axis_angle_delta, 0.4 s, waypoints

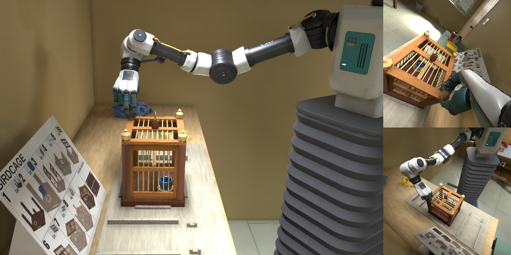R 531 -479 243, 0 0 -100, 58 81 0, 15, tips 15 31 124, 25 60 125, 6 61 125, -10 40 61, -21 39 56. Base. Camera 1028 574 621, -54 -77 -34, -83 56 5

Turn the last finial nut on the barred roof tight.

position: -0.1 0.1 -0.1; rotation: 0.01 0.01 -1.00 11.6; gripper: 0.0; thumb: 0.5 3.6 -1.7; index: -0.5 -1.8 -0.8; middle: -0.1 -1.7 -0.9; ring: 0.0 0.1 -0.4; little: 0.0 0.0 -0.3
base: 0.0 0.0 0.0
